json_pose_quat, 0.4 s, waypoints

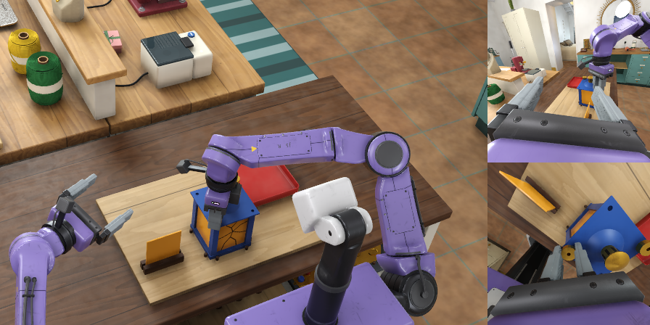R 432 20 156, 0 0 -100, 78 -62 0, 25. L 457 267 308, 43 -90 -7, -87 -40 -29, 94. Camera -581 657 1566, 58 -39 -71, -47 -88 10
{"right": {"position": [0.432, 0.020, 0.156], "rotation": [0.000, -0.900, -0.435, -0.002], "gripper": 0.025}, "left": {"position": [0.457, 0.267, 0.308], "rotation": [0.275, 0.556, -0.475, 0.625], "gripper": 0.094}}

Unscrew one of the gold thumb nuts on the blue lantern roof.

{"right": {"position": [0.432, 0.019, 0.156], "rotation": [0.001, -0.578, -0.816, -0.001], "gripper": 0.012}, "left": {"position": [0.457, 0.266, 0.308]}}
